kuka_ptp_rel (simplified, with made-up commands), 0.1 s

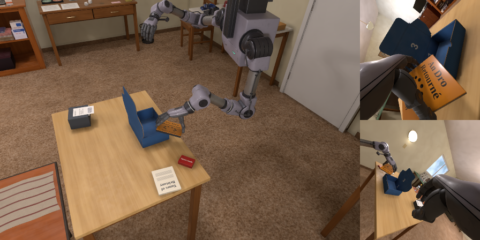R joints 20 68 114 114 -64 -44, 491 -331 1107, 29 35 -89, 34 83 44, 30, tips 15 24 125, 22 69 126, 5 69 125, -13 70 121, -33 70 109. L joints -4 1 127 3 -70 -28, 474 284 879, 33 26 -91, -90 39 -21, 96, tips 15 21 118, 27 -114 118, 5 -114 122, -17 -113 119, -41 -106 101. Torso joints 422. Base. Camera 637 1200 1702, -17 -75 -64, -98 21 2

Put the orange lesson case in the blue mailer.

R: PTP_REL {A1 -0.15, A2 0.25, A3 0.02, A4 0.22, A5 0.16, A6 -0.12}
R: GRIP(30.2)
L: PTP_REL {A1 1.32, A2 -1.00, A3 -0.61, A4 2.05, A5 -1.43, A6 -4.23}
